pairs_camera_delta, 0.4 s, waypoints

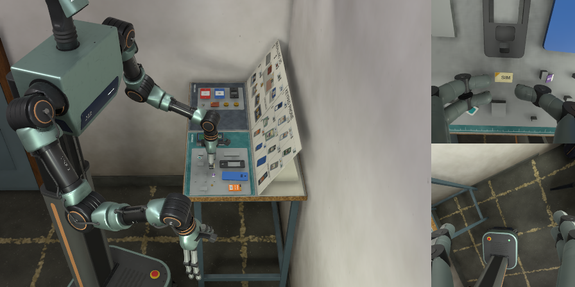R -39 322 1386, 27 63 72, -30 77 -56, 126, tips 0 -75 146, 12 74 147, -12 74 147. L -18 85 2071, 1 75 66, -1 66 -75, 27, tips 0 22 129, 12 -22 131, -12 -21 131. Base. Camera 2269, -1 -75 -66

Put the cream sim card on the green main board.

R: position x=+0 y=+0 z=+0 index index_x=+0 index_y=+0 index_z=+0 middle middle_x=+0 middle_y=+0 middle_z=+0 | L: position x=+0 y=+14 z=+11 rotation rx=+0.0 ry=-0.4 rz=-0.3 grip=-1 thumb thumb_x=+0 thumb_y=-1 thumb_z=+0 index index_x=+0 index_y=+1 index_z=+0 middle middle_x=+0 middle_y=+0 middle_z=+0 | base forward=+0 left=+0 turn_left=+0.0
